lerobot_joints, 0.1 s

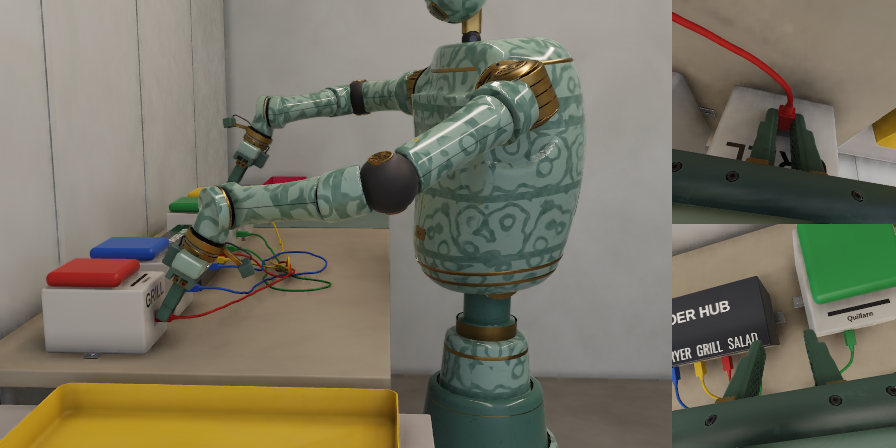R joints 82 78 -85 112 82 -77 -102, 499 -432 186, 49 -13 -86, -27 -96 -1, 42. L joints 68 26 -76 66 71 -63 -135, 656 173 55, 48 -13 -86, 27 96 0, 15. Torso joints 383. Base. Camera 630 1487 443, -20 -96 -18, -98 20 0
{"right_j1.pos": 82.3, "right_j2.pos": 78.0, "right_j3.pos": -84.5, "right_j4.pos": 111.7, "right_j5.pos": 82.4, "right_j6.pos": -77.4, "right_j7.pos": -101.8, "right_grip.pos": 38, "left_j1.pos": 68.3, "left_j2.pos": 26.2, "left_j3.pos": -76.2, "left_j4.pos": 65.6, "left_j5.pos": 70.9, "left_j6.pos": -63.5, "left_j7.pos": -134.8, "left_grip.pos": 13, "t1.pos": 383.5, "forward.pos": 0.0, "left.pos": 0.0, "turn_left.pos": 0.0}

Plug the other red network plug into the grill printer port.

{"right_j1.pos": 82.3, "right_j2.pos": 78.0, "right_j3.pos": -84.5, "right_j4.pos": 111.7, "right_j5.pos": 82.3, "right_j6.pos": -77.4, "right_j7.pos": -101.7, "right_grip.pos": 38, "left_j1.pos": 68.3, "left_j2.pos": 26.2, "left_j3.pos": -76.0, "left_j4.pos": 65.5, "left_j5.pos": 71.3, "left_j6.pos": -63.3, "left_j7.pos": -135.0, "left_grip.pos": 38, "t1.pos": 383.5, "forward.pos": -0.1, "left.pos": 0.0, "turn_left.pos": 0.0}
